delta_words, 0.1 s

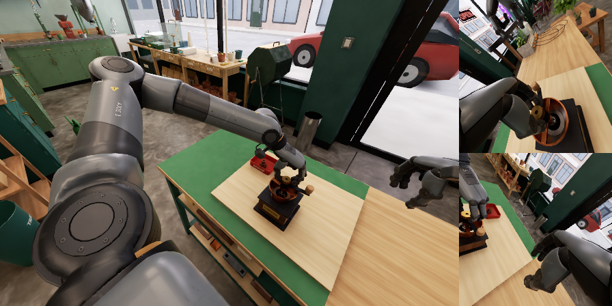R 415 333 241, 1 100 -1, 26 1 97, 42, tips 17 18 124, 26 75 125, 6 76 125, -13 40 67. L 195 448 380, 0 100 1, -97 0 26, 32, tips 17 -22 123, 26 -71 124, 6 -70 124, -13 -42 58. Camera 1470, 0 66 75, 100 0 0

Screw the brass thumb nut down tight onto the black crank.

R right 0 open 1t500500500i500500500m500500500r500500500 L near 1 ccw 15 open 3t500502500i500499500m500498500r500501505
